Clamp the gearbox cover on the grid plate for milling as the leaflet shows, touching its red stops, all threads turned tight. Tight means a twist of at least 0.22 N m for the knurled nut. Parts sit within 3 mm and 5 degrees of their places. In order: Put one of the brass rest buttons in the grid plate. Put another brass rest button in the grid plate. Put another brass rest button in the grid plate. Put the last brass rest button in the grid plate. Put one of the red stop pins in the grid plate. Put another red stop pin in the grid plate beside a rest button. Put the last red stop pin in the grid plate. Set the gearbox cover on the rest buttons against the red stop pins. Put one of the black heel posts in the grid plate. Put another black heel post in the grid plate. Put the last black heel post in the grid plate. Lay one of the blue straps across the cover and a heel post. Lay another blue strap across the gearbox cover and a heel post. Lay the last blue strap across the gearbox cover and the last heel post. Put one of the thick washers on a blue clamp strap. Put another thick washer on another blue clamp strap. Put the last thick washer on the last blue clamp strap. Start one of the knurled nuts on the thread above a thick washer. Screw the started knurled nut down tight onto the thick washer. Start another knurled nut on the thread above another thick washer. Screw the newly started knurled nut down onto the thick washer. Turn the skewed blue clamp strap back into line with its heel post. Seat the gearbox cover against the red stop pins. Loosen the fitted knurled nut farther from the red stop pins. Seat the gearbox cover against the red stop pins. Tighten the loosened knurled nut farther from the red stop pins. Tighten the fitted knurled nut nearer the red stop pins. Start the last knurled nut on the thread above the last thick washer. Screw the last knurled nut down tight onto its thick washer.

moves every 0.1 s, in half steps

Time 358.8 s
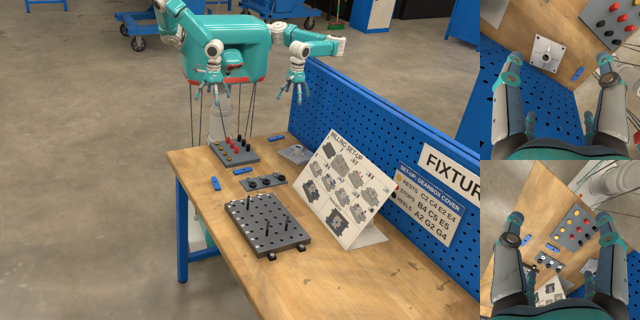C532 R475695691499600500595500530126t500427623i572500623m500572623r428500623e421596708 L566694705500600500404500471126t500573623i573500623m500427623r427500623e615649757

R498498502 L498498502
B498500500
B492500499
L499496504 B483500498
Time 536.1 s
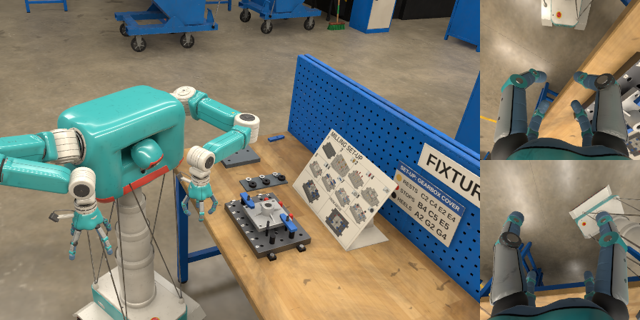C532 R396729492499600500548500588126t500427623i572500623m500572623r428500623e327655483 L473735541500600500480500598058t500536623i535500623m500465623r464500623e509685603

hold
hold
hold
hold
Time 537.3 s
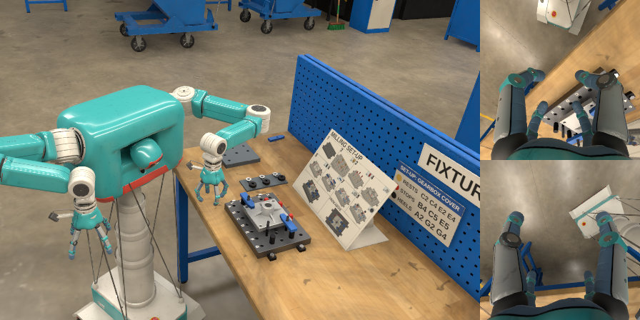C532 R395729493499600500548500588126t500427623i572500623m500572623r428500623e327655483 L483735566500600499456501590064t500539623i538500623m500462623r462500623e521685624

L551498624502452502500
L551498624502452500500
L552498621502452500500
L554498621500452500500
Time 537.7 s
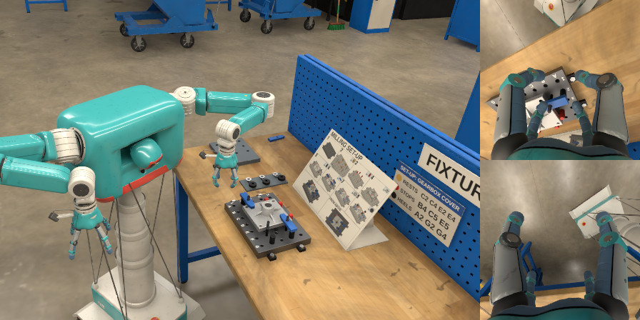C532 R395729493499600501548500588126t500427623i572500623m500572623r428500623e327655483 L495735593500600499427500568064t500539623i538500623m500462623r462500623e527684653

L552498621500454500500
L553498623502454502500
L553498623502452502500
L552498621500452500500
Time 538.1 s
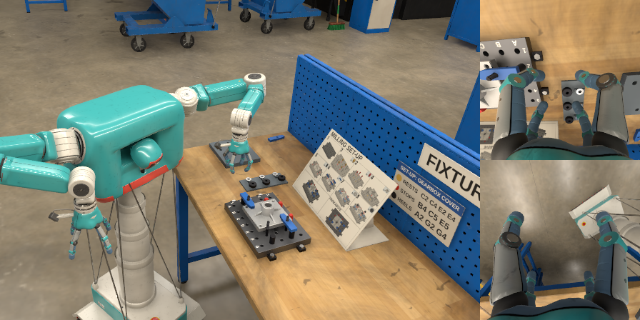C532 R395729493499600500548500588126t500427623i572500623m500572623r428500623e327655483 L506735619500600499408500538064t500539623i538500623m500462623r462500623e520677687

L555498623500452500500
L555496623502452500500
L555496623502454500500
L555498625502454500500
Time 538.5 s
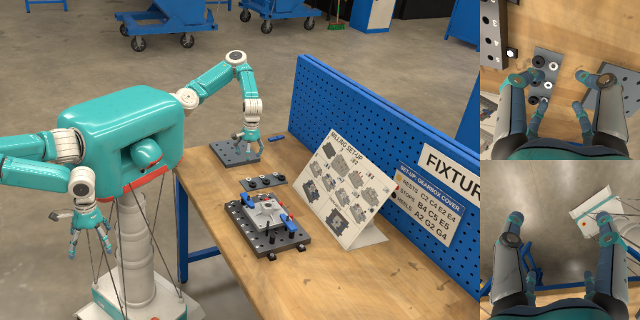C532 R395729493499600500548500588126t500427623i572500623m500572623r428500623e327655483 L518735646500600500400500504064t500539623i538500623m500462623r462500623e499662710

L553498623500452500500e411444543
L553498623500452500500
L555498623502452500500
L553498623502452500500
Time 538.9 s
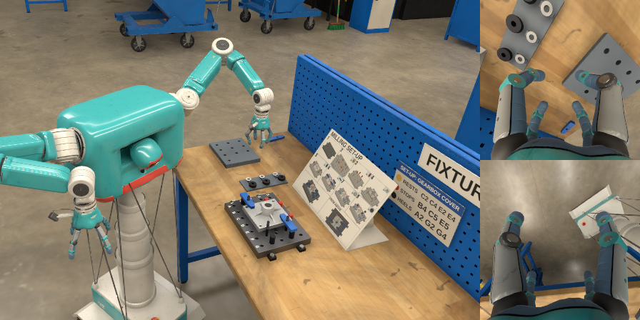C532 R395729493499600500548500588126t500427623i572500623m500572623r428500623e327655483 L529735672499600500405499468064t500539623i538500623m500462623r462500623e483652717

L552498621502454500500
L553502623502454500500
L553506623502452500500
L552512621500452500500
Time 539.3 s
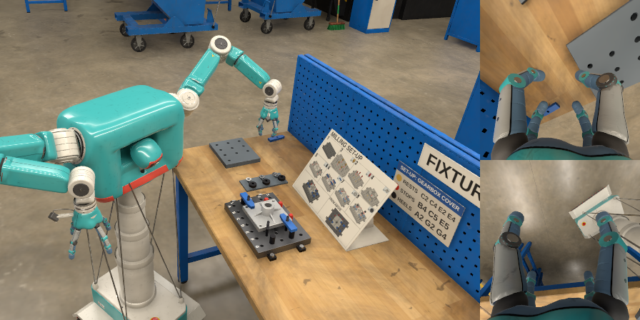C532 R395729493499600500548500588126t500427623i572500623m500572623r428500623e327655483 L541736698499600500422499437064t500539623i538500623m500462623r462500623e479650717

L550520620500454498500
L550528620502454498500
L549538616502452500500
L548548610502452500500
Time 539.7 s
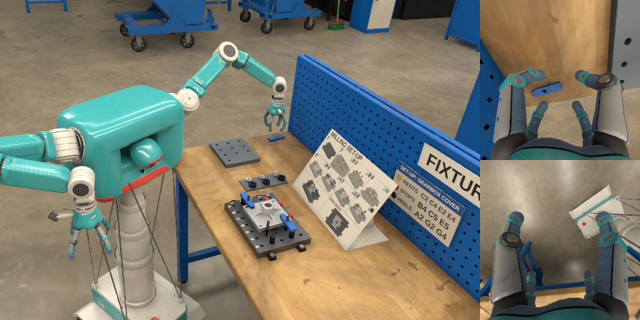C532 R395729493499600500548500588126t500427623i572500623m500572623r428500623e327655483 L551744724500600499449499414064t500539623i538500623m500462623r462500623e487655716

L543560597502456500500
L534568578502460500500
L522564550502472500500
L510548524502486498500
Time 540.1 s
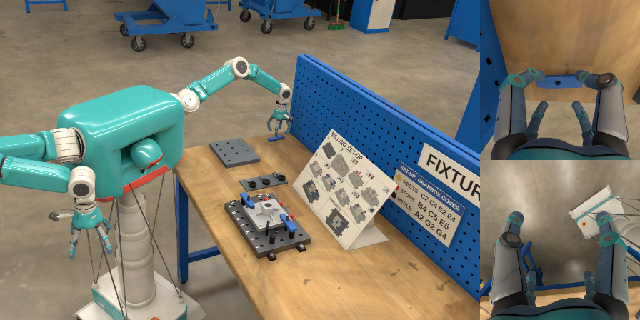C532 R395729493499600500548500588126t500427623i572500623m500572623r428500623e327655483 L558757738499600500472499404064t500539623i538500623m500462623r462500623e499669713

L502524508502494498500
L498506502
L500498500500500500500
L500498500
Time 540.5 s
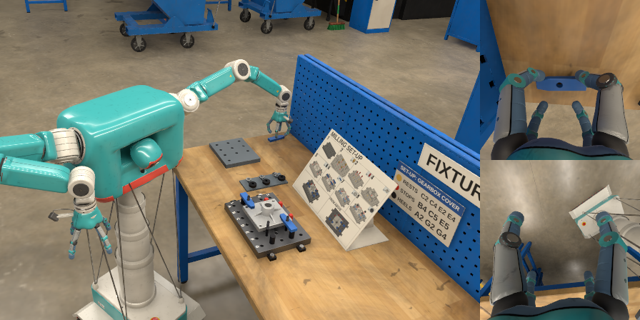C532 R395729493499600500548500588126t500427623i572500623m500572623r428500623e327655483 L558759739500600500474500403064t500539623i538500623m500462623r462500623e500671712

hold
L498500500t500496500i496500500m500504500r504500500
L494506499t500495500i495500500m500505500r505500500
L489514498500498500500
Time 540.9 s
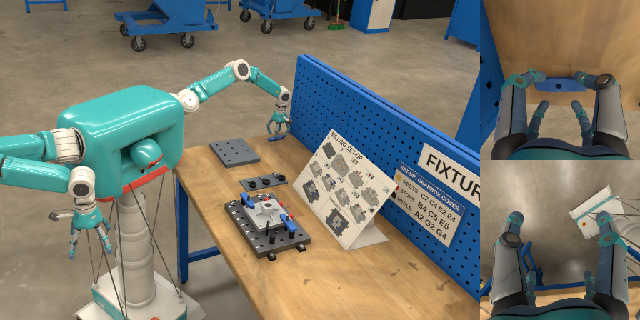C532 R395729493499600500548500588126t500427623i572500623m500572623r428500623e327655483 L557761738500600500474500403057t500535623i535500623m500465623r465500623e500671713

L491522498t500499500i499500500m500501500r502500500
L496526499t500494499i492500498m500508498r509500498
L498522500t500498500i498500500m500502500r502500500
L498514502t500495499i493500499m500507499r507500499
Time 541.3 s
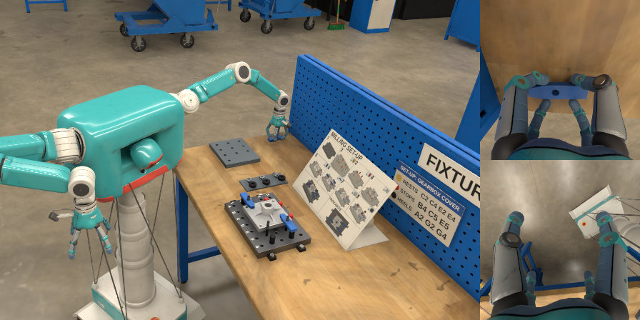C532 R395729493499600500548500588126t500427623i572500623m500572623r428500623e327655483 L556765738500600500475500403049t500531623i530500622m500469622r470500622e501674712

Lt500501501i502500501m500498501r498500501
hold
L500498500m500497501
hold
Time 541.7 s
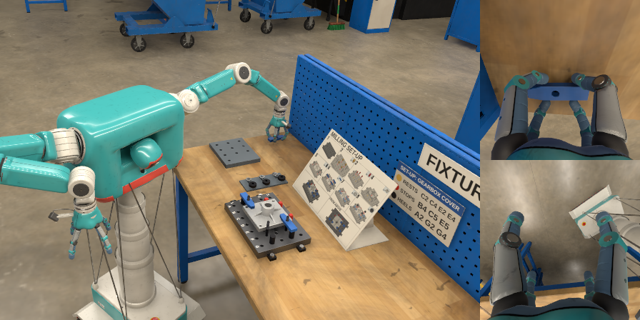C532 R395729493499600500548500588126t500427623i572500623m500572623r428500623e327655483 L556766738500600500475500403051t500532623i532500623m500468623r469500623e501674712

hold
hold
Lt500494500i495500500m500505500r505500500
hold
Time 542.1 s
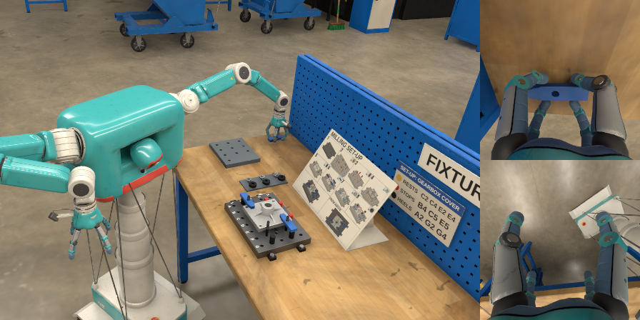C532 R395729493499600500548500588126t500427623i572500623m500572623r428500623e327655483 L556766738500600500475500403047t500530624i531500623m500469623r470500623e501674712

Lt500494500m500505500r505500500
Lt500494500i495500500m500505500r505500500
Lt500494500i495500500m500505500r505500500
Lt500499499m500505500r501500500
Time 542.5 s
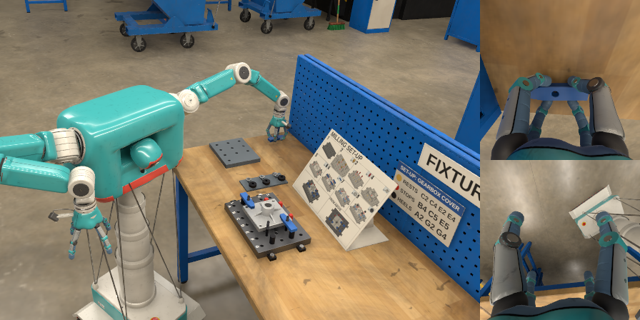C532 R395729493499600500548500588126t500427623i572500623m500572623r428500623e327655483 L556766738500600500475500403038t500525624i526500623m500473624r473500624e501674712

Lt500497499i499500500m500502499r503500499
Lt500490496i490500496m500512495r512500495
Lt500483493i481500491m500520490r521500490
Lt500480490i475500487m500525487r526500487
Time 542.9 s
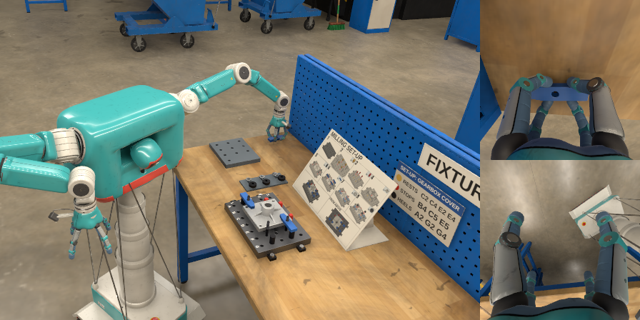C532 R395729493499600500548500588126t500427623i572500623m500572623r428500623e327655483 L556767738500600500475500403035t500523623i524500622m500475622r475500623e501674712

Lt500482491i477500489m500524489r525500488
hold
Lr524500489
hold
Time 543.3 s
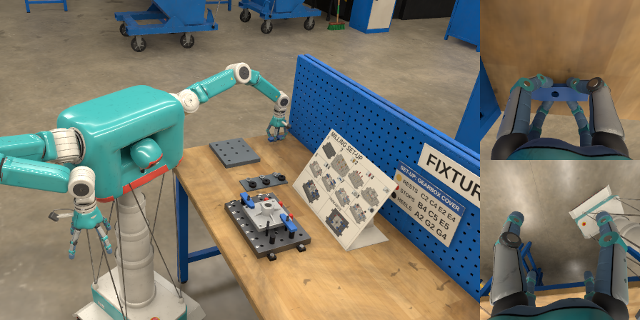C532 R395729493499600500548500588126t500427623i572500623m500572623r428500623e327655483 L556767738500600500475500403034t500523623i523500622m500476622r476500622e501674712

hold
L500476498
L499452494
L496428472500494500500
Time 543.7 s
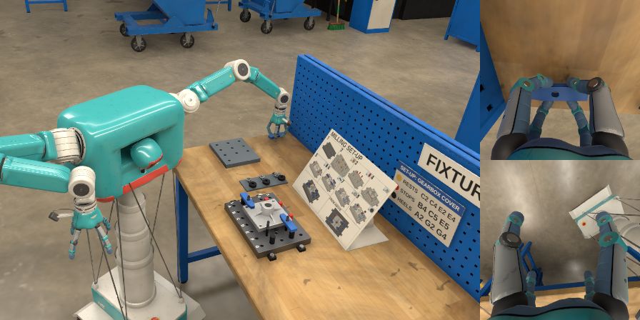C532 R395729493499600500548500588126t500427623i572500623m500572623r428500623e327655483 L556762738500600500475500403034t500523623i523500622m500476622r476500623e500671713

L492414448500486500500
L490414422500478500500
L488424402500474500500
L487438388498474500500e465470510
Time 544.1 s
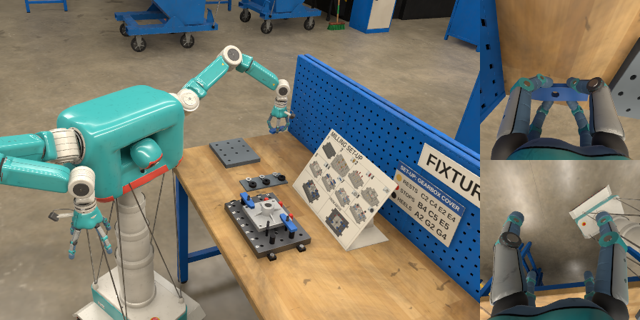C532 R395729493499600500548500588126t500427623i572500623m500572623r428500623e327655483 L554744719500600500491500400034t500523623i523500622m500476622r476500623e491659715

L487450382498472500500
L487460380498472500500
L484466378500472500500
L484472376500472500500
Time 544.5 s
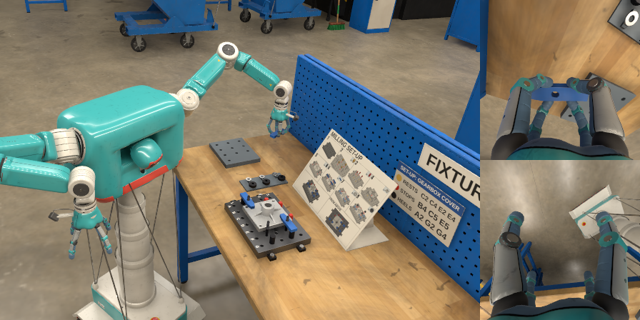C532 R395729493499600500548500588126t500427623i572500623m500572623r428500623e327655483 L551736693500600500511500401034t500523623i523500622m500476622r476500623e488656716

L485478374498472500500
L485484372498472500500
L485490374498472500500
L483492373498472500500
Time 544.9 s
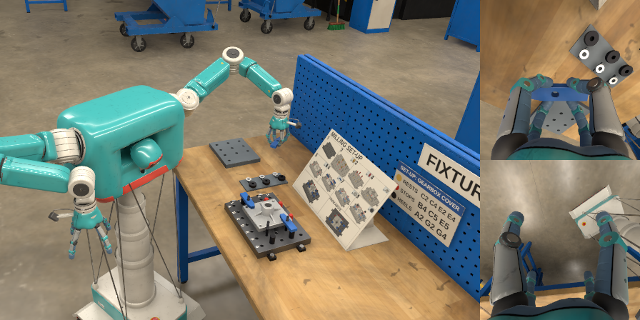C532 R395729493499600500548500588126t500427623i572500623m500572623r428500623e327655483 L549734669500600500528500404034t500523623i523500622m500476622r476500623e495660713

L484494375498472500500
L484496375500472500500
L484496375500472500500e568542439
L483496373498472500500e566538429
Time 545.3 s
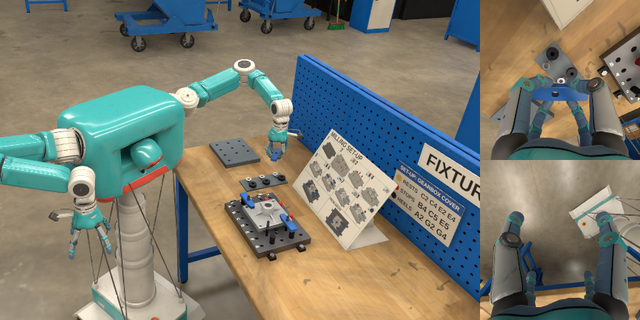C532 R395729493499600500548500588126t500427623i572500623m500572623r428500623e327655483 L545733638500600500549500413034t500523623i523500622m500476622r476500623e508669703

L483496373498472500500e564540420
L484498375500472500500e559536408
L484496376500472500500
L484494375500472500500
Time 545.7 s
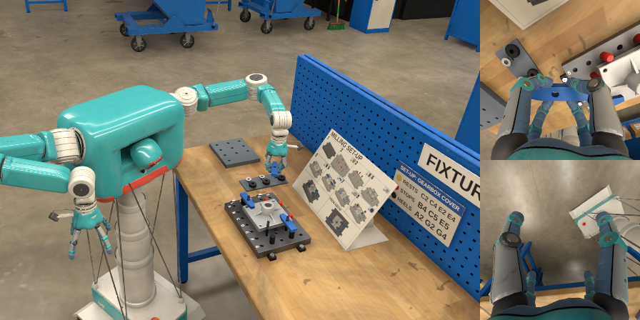C532 R395729493499600500548500588126t500427623i572500623m500572623r428500623e327655483 L542733611500600500566500425034t500523623i523500622m500476622r476500623e521677683

L482496375500472500500
L482498375498474500500
L484496376498474500500
L484494375500472500500
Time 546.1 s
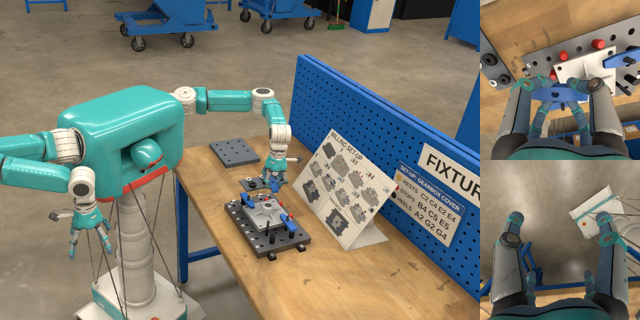C532 R395729493499600500548500588126t500427623i572500623m500572623r428500623e327655483 L539733584499600500580500440034t500523623i523500622m500476622r476500623e527682658

L484496375500472500500m499523489r524501488
L482496375500474498500
L482496379500474498500i478501489m499523489r524501488
L485504389498476498500i478501489m499523489r524501488
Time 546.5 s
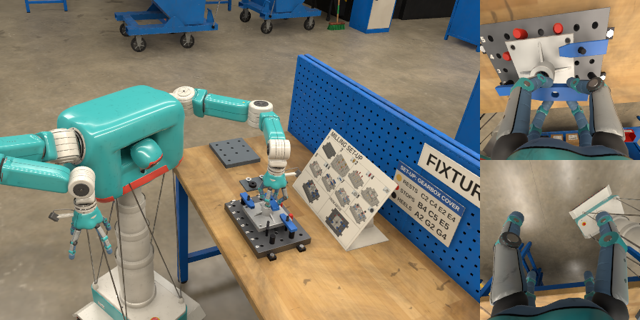C532 R395729493499600500548500588126t500427623i572500623m500572623r428500623e327655483 L536734557500600500590500457034t500523623i523500622m500476622r476500623e524683631

L486514405498478500500i478501489m499523489r524501488
L492522436500486500500i478501489m499523489r524501488
L495526468500494498500i478501489m499523489r524501488
L498516490m498523489
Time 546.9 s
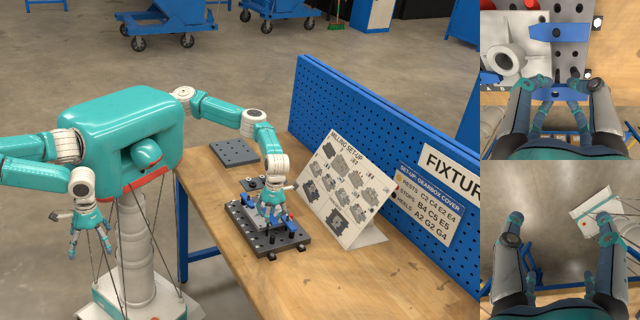C532 R395729493499600500548500588126t500427623i572500623m500572623r428500623e327655483 L534739544500600500594500465034t500523623i523500622m500476622r476500623e517686615

Li478501490m498523489
Li478501490m498523489
Li478501489m498523489r524501488
Li478501489m498523489r524501488
